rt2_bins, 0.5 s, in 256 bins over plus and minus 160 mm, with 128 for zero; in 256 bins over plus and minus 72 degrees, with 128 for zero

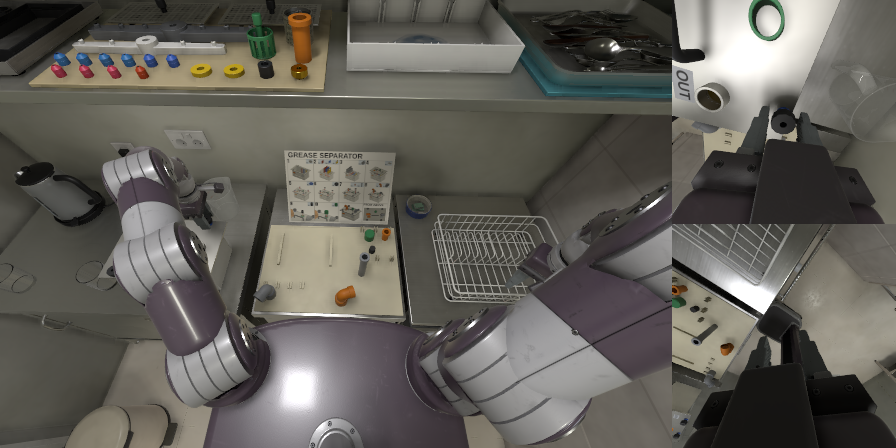R 218 -395 357, 0 0 -100, -70 -71 0, 42. L 494 446 186, 0 0 -100, 99 13 0, 41. Base. Camera 13 3 902, 55 2 -83, 3 -100 0

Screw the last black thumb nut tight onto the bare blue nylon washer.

0 128 128 128 128 128 128 141 127 128 128 128 128 233 144 128 128 128
